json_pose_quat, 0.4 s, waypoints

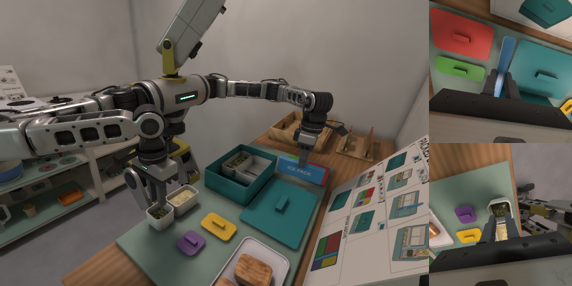R 276 -293 95, 0 0 -100, -100 2 0, 20. L 527 119 103, 0 0 -100, 4 -100 0, 19. Base. Camera 607 -533 449, -51 74 -44, 81 58 4
{"right": {"position": [0.276, -0.293, 0.095], "rotation": [0.000, -0.699, 0.715, 0.000], "gripper": 0.020}, "left": {"position": [0.527, 0.119, 0.103], "rotation": [0.000, -1.000, -0.019, -0.001], "gripper": 0.019}, "base": [0.000, 0.000, 0.000]}

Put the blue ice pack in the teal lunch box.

{"right": {"rotation": [0.001, -0.699, 0.715, 0.001]}, "left": {"position": [0.504, 0.100, 0.166], "rotation": [0.000, -1.000, -0.014, -0.001], "gripper": 0.009}}
